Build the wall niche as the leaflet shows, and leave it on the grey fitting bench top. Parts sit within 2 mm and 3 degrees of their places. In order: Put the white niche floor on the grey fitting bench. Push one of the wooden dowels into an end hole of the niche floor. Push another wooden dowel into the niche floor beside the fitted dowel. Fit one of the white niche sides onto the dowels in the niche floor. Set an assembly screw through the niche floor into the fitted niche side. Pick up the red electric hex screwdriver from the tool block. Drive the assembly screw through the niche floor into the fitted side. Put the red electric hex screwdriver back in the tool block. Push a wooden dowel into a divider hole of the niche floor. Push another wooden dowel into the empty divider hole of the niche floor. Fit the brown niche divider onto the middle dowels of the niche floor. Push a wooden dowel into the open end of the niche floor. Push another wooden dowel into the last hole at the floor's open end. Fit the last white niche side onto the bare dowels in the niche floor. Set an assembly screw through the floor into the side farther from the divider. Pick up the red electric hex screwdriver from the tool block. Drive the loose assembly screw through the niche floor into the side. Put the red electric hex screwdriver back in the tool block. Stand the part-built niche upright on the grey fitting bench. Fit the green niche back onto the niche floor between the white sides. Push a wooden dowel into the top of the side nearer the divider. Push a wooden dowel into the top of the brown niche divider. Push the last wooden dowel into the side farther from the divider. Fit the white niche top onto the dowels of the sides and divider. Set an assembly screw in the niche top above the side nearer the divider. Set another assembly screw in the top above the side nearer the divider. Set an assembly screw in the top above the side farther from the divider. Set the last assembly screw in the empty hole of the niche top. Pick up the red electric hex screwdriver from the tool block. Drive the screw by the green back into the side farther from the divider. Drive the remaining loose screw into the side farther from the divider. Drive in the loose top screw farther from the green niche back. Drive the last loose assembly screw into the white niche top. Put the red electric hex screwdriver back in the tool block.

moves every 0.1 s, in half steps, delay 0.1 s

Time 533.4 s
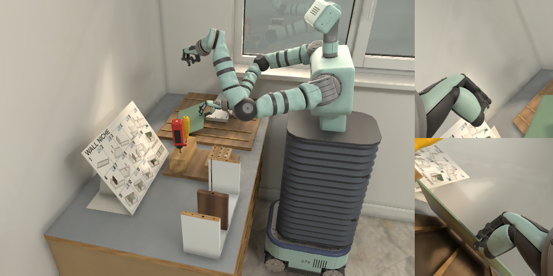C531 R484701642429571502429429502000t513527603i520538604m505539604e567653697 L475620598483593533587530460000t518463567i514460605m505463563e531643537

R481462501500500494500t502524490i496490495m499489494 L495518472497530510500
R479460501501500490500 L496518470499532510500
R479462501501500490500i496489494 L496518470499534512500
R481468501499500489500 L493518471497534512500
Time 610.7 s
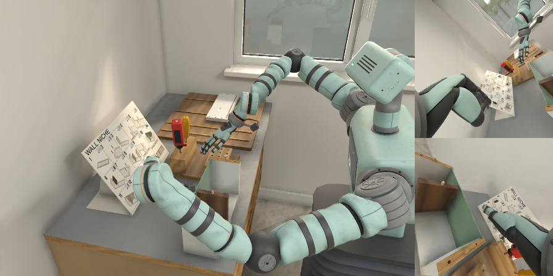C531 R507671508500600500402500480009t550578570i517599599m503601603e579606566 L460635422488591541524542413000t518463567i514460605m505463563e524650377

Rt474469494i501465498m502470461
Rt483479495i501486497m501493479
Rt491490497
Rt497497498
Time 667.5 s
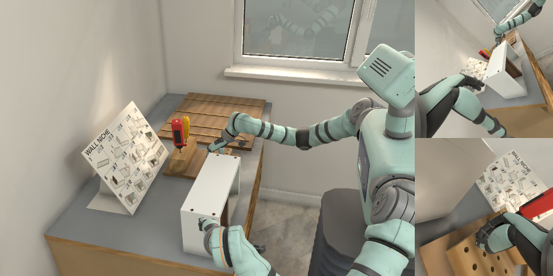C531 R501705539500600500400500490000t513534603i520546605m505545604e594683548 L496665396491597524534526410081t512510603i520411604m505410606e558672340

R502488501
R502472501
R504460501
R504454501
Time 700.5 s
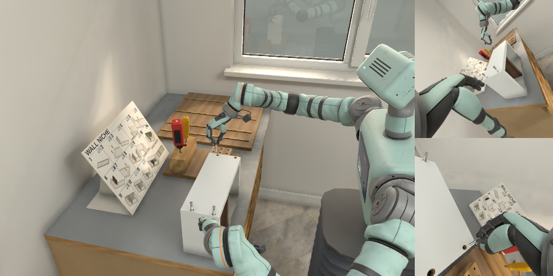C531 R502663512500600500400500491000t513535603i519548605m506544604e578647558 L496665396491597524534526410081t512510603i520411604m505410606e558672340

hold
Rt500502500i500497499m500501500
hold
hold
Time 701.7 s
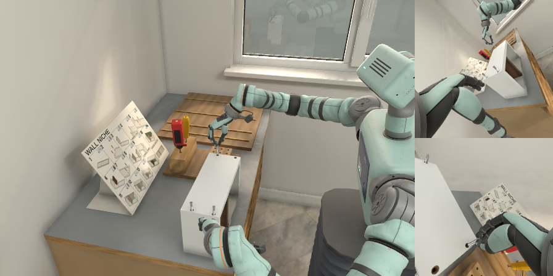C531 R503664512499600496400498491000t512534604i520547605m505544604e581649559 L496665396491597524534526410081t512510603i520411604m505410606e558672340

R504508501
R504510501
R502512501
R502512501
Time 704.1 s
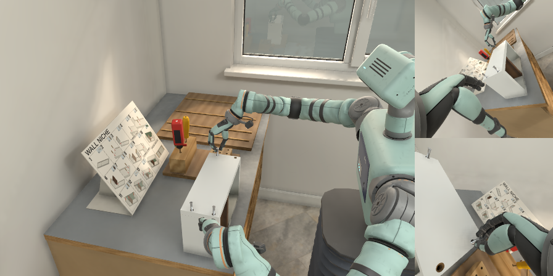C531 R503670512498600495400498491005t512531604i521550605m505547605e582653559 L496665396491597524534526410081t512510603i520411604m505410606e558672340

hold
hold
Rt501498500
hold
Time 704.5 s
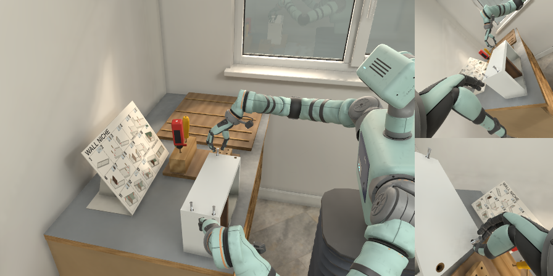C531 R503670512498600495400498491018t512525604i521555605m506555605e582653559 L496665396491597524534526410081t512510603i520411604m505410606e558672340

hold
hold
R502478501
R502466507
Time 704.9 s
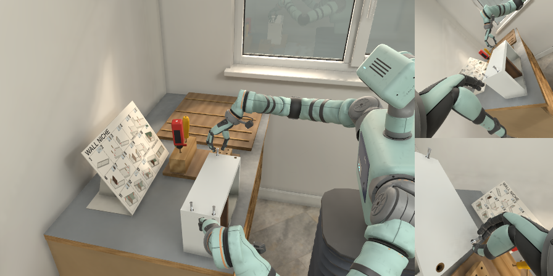C531 R503670512498600495400498491019t513524604i521556605m506555605e582653559 L496665396491597524534526410081t512510603i520411604m505410606e558672340

R509490529502500501500
R515526554
R518546567502500499500
R519554571
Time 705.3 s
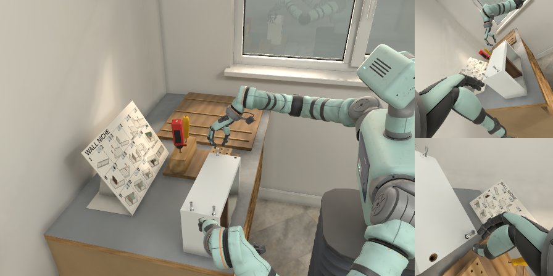C531 R505669518498600496400498491019t513524604i521556605m506555605e586653562 L496665396491597524534526410081t512510603i520411604m505410606e558672340

R518558573502500499500e548536515
R517558571
R517558571504500499500
R517556569
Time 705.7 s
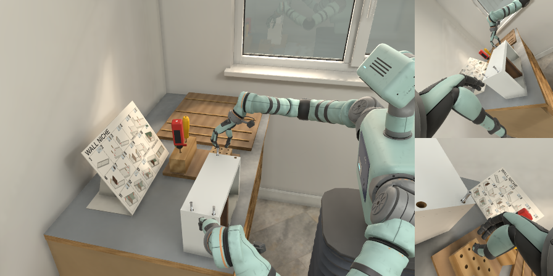C531 R508683534499600497400499490019t513524604i521556605m506555605e597659567 L496665396491597524534526410081t512510603i520411604m505410606e559672340

R517550562
R513542553502500501500
R511530538504500499500
R508518523
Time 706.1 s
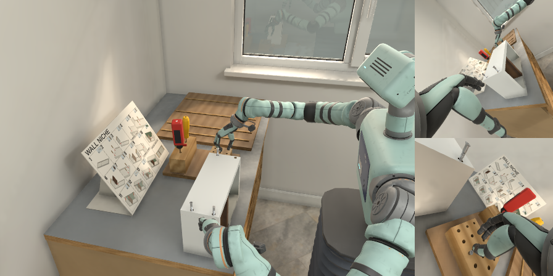C531 R511694548500600499400500490019t513524604i521556605m506555605e605663569 L496665396491597524534526410081t512510603i520411604m505410606e559672340

R506508510
R501500502
hold
hold
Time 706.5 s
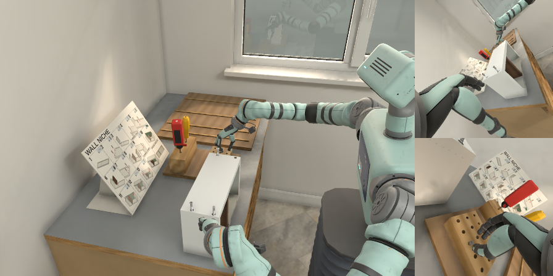C531 R512697552500600500400500490019t513524604i521556605m506555605e606664569 L496665396491597524534526410081t512510603i520411604m505410606e559672340

R502496499
hold
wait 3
R502506501
R504516501
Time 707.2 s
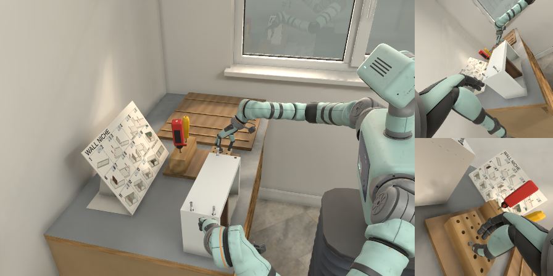C531 R512698552500600500400500490019t513524604i521556605m506555605e606664569 L496665396491597524534526410081t512510603i520411604m505410606e559672340

R504522499
R502522499
R502518501
R502514501
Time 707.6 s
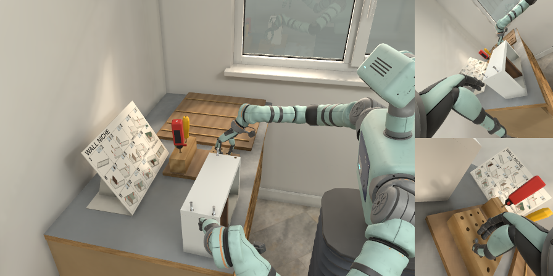C531 R512703551500600500400500490019t513524604i521556605m506555605e607666568 L496665396491597524534526410081t512510603i520411604m505410606e559672340

R502508501
hold
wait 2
Rt500504501i499495500m500495500
hold
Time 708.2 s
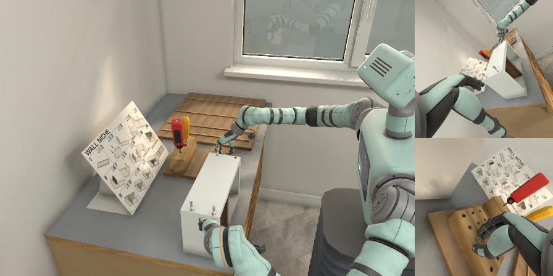C531 R512705552500600500400500490019t513524604i521556605m506555605e607667567 L496665396491597524534526410081t512510603i520411604m505410606e559672340

Ri500495500m500495500
Rt500505500i500495500m500495500
Rt500503499i500499500m500499500
Rt500508498i499497499m500497499
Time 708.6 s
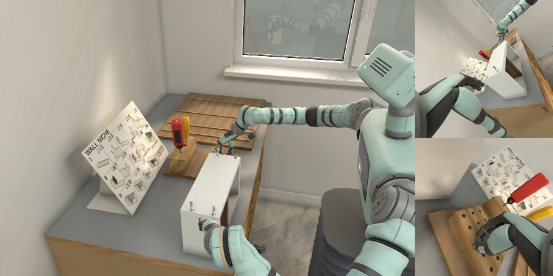C531 R512705552500600500400500490009t513528605i520550605m506549605e607667567 L496665396491597524534526410081t512510603i520411604m505410606e559672340

Rt500501500i500499500m500499500
Rt500504499i500497499m500497499
Rt500505499i500496499m500497499
Rt501506498i499496499
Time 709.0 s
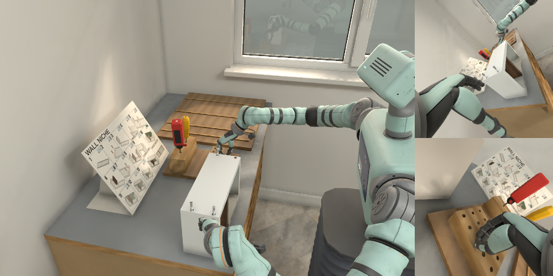C531 R512705552500600500400500490005t513530604i520549605m506547605e607667567 L496665396491597524534526410081t512510603i520411604m505410606e559672340

Rt501506498i499496499
Rt501506498m499498499
hold
Rt501505499
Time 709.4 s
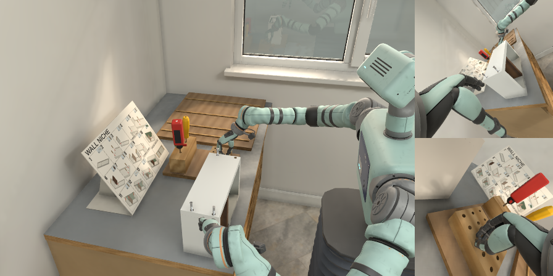C531 R512705552500600500400500490002t513532604i520548605m505546605e607667567 L496665396491597524534526410081t512510603i520411604m505410606e559672340

hold
R502488499
R502472499
R502460501t501505498i499495498
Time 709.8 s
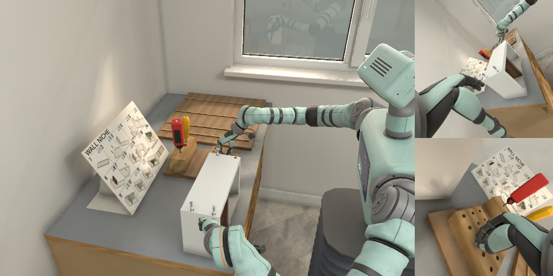C531 R512704552500600500400500490001t513533604i520548605m505545604e607667568 L496665396491597524534526410081t512510603i520411604m505410606e559672340

R502456501
R502452501i499496499
R502448501t500503499
R502438501
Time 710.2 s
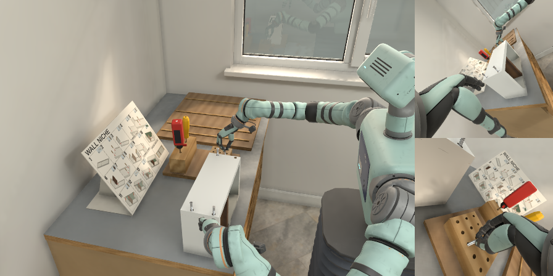C531 R512695552500600500400500490000t513534603i520546605m505545604e606663569 L496665396491597524534526410081t512510603i520411604m505410606e559672340

R502420499
R502408499
R502402501
R502400499
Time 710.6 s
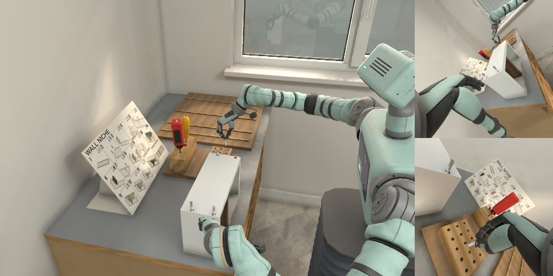C531 R512679552500600500400500490000t512534603i520546605m505545604e604654572 L496665396491597524534526410081t512510603i520411604m505410606e559672340

R503400495e475456500
R506410477e476460498
R509426449500498500500
R514450425t502504499
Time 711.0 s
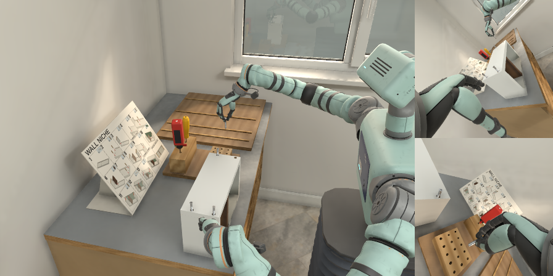C531 R512658549500600500400500490000t512534603i520546605m505545604e600643573 L496665396491597524534526410081t512510603i520411604m505410606e559672340

R516476409t502505498i499496498m501499500
R517492403498498499500t502506498i499495498m501498500
R517496403t501505498
R517498405
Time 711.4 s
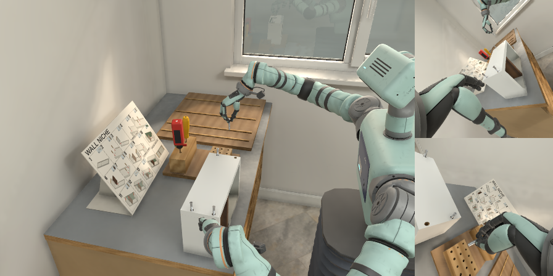C531 R515651530500600500401500489000t513535603i520546605m505545604e594638571 L496665396491597524534526410081t512510603i520411604m505410606e558672340

R517500403e457500474
R516516422499498502500t501504499i499496499m499499500
R511540451
R506548479498498499500
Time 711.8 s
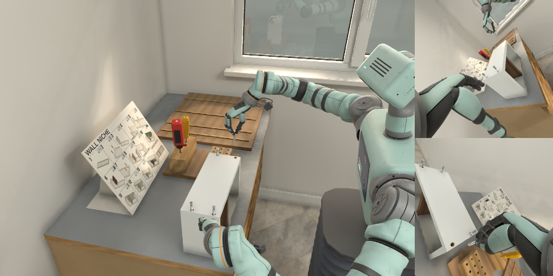C531 R519653510500600501401500488000t513534603i520546605m505544605e587637566 L496665396491597524534526410081t512510603i520411604m505410606e558672340

R503538495t501503500i500497499
R504524501t501502500m501501500
Rt501501500i500498499
R502498501i499499499
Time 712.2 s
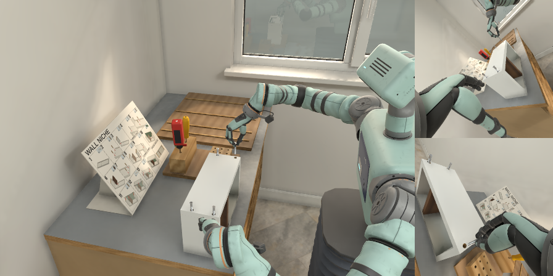C531 R519662507500600500401500488000t513534604i520545605m505544605e587643565 L496665396491597524534526410081t512510603i520411604m505410606e559672340

Rt500500499i499500500
hold
hold
Rt500501500
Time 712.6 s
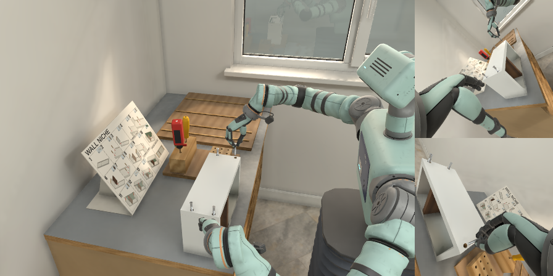C531 R519662507500600500401500488000t513533604i520547605m506545605e587643565 L496665396491597524534526410081t512510603i520411604m505410606e559672340

Rt500503499i500497499
Rt500505499m499499499
hold
Rt501503499
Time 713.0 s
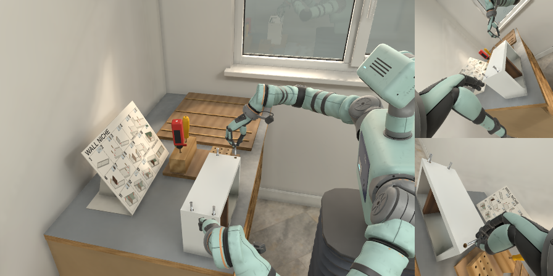C531 R519662507500600500401500488000t513533604i520546605m505545605e587643565 L496665396491597524534526410081t512510603i520411604m505410606e559672340

Rt501502500
Ri499498499
R504500501
R504504499501500502500m501500500
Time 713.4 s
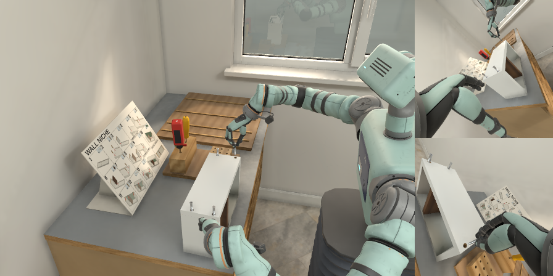C531 R519662507500600500401500488000t513534604i520546605m505544604e587643565 L496665396491597524534526410081t512510603i520411604m505410606e559672340

R504508499501500504500t500502499i500499500
R506510500t500501499
R504510499499500502500i500499500m500500501
R502510501t500499500
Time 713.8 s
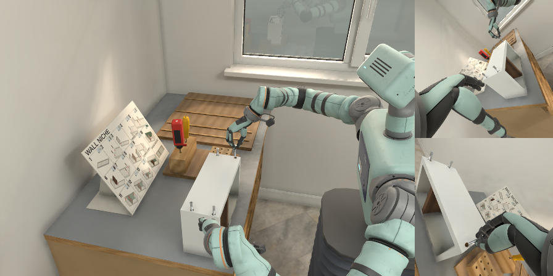C531 R519665507498600500401498488000t513534604i520546605m506545604e588645566 L496665396491597524534526410081t512510603i520411604m505410606e559672340

R502512501t500501500
R504514501t500501500
R504512501
R502510501t500501500
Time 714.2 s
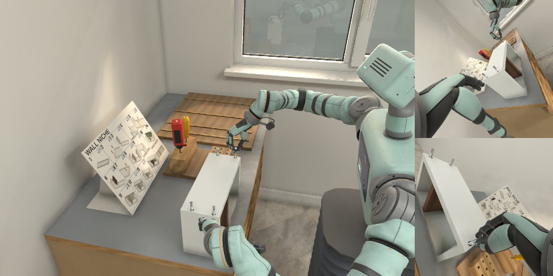C531 R519668507498600500401498488000t513533604i520546605m505545605e588647566 L496665396491597524534526410081t512510603i520411604m505410606e559672340

R502508501
hold
hold
hold
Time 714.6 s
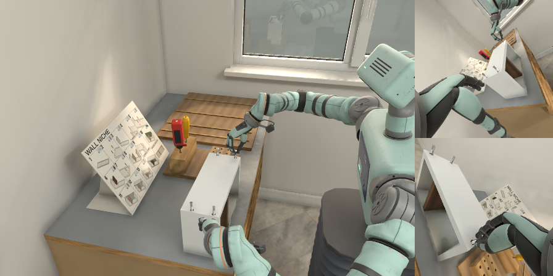C531 R519670507498600500401498488000t513533604i520546605m505545605e589648566 L496665396491597524534526410081t512510603i520411604m505410606e559672340

hold
hold
Rt501500500
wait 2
Ri500499500
Rt499500500i500501500
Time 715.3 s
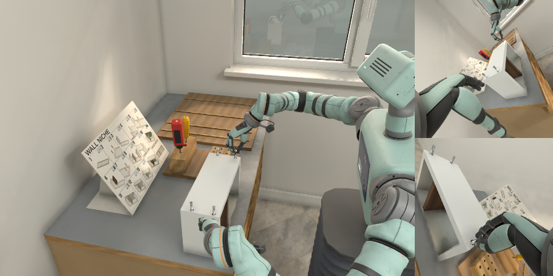C531 R519670507498600500401498488000t513533604i520546605m505545605e589648566 L496665396491597524534526410081t512510603i520411604m505410606e559672340

Rt499499500m500501500
Rt500498500i500502500m500502500
Rt500497500i500503500m500503500
Rt500497500i500503500m500504500
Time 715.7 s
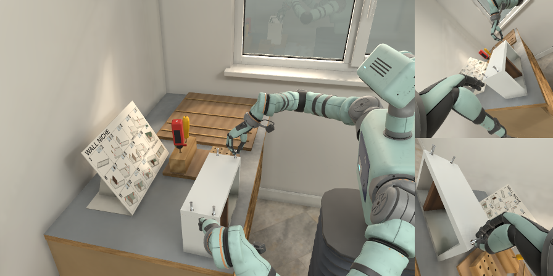C531 R519670507498600500401498488002t513532604i520547605m505545605e589648566 L496665396491597524534526410081t512510603i520411604m505410606e559672340

Rt500492500i500508500m500511500
Rm500509500
Ri500505500m500506500
hold
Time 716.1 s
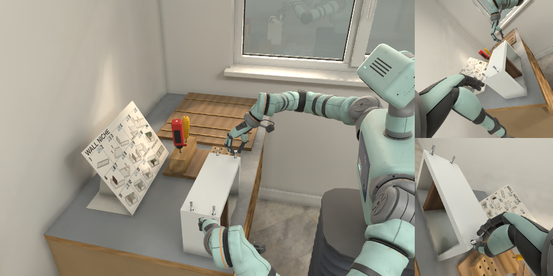C531 R519670507498600500401498488016t513525604i520554605m505554605e589648566 L496665396491597524534526410081t512510603i520411604m505410606e559672340

hold
hold
hold
hold
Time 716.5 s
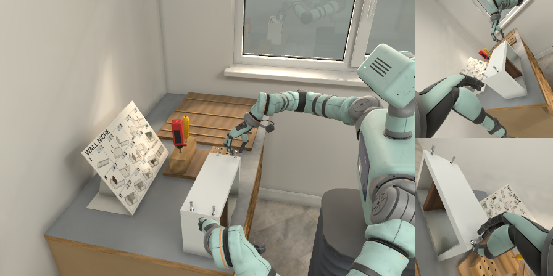C531 R519670507498600500401498488020t513523604i520556605m505556605e589648566 L496665396491597524534526410081t512510603i520411604m505410606e559672340

hold
hold
hold
R502476501t500497500i500502500m500502500
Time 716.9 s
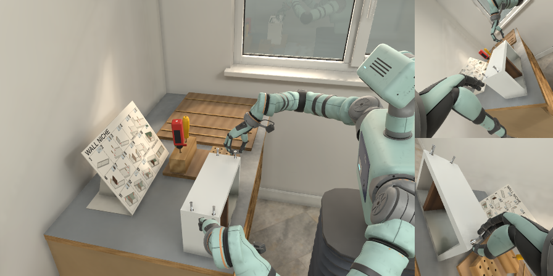C531 R519670507498600500401498488020t513523604i520556605m505556605e589648566 L496665396491597524534526410081t512510603i520411604m505410606e559672340

R501458502501498502500t500492500i500508500m500508500
R498460506504492507500t500487500i500513500m500513500
R495470513509484513500t500483500i500516500m500516500e504506501
R493480519512478516500t500484500i500515500m500515500
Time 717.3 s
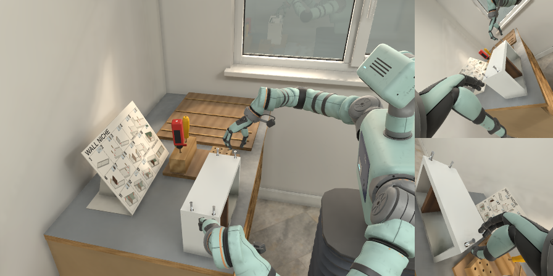C531 R519664508495600502401495485033t513517604i520563606m505563605e588645566 L496665396491597524534526410081t512510603i520411604m505410606e559672340

R491490520514476518500
R491492520513476520500
R491492518513474520500
R491492518513474520500
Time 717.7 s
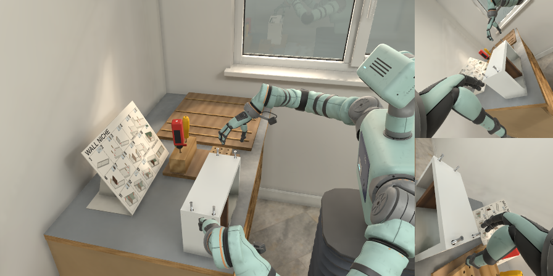C531 R516661512481598509407485467063t512502604i520577606m505577605e592649568 L496665396491597524534526410081t512510603i520411604m505410606e558672340

R491492520513476520500
R491494520513476520500
R491494520513474520500
R491494520513474520500
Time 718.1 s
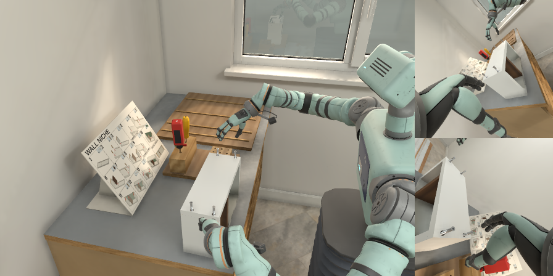C531 R513660516464592514419476447064t512501604i520578606m505578605e597653569 L496665396491597524534526410081t512510603i520411604m505410606e558672340

R491492520513476520500
R491492520513476520500
R491494520516476519500
R491494520516474519500
